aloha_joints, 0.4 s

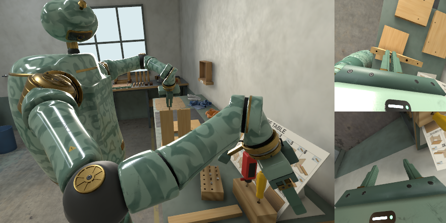R joints 59 56 -49 93 82 -97 72, 567 -407 1127, 48 -13 -87, 26 97 0, 70. L joints 103 53 -106 122 128 -129 25, 376 308 1134, 0 42 -91, 100 0 0, 6. Torso joints 462. Base. Camera 293 -711 1443, 6 94 -32, 99 -9 -7
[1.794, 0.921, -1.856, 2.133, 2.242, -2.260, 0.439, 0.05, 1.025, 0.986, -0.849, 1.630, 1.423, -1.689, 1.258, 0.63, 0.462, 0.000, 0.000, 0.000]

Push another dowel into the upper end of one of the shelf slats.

[1.786, 0.919, -1.856, 2.133, 2.228, -2.255, 0.441, 0.00, 1.026, 0.984, -0.849, 1.628, 1.423, -1.689, 1.258, 0.63, 0.462, 0.000, 0.000, 0.000]
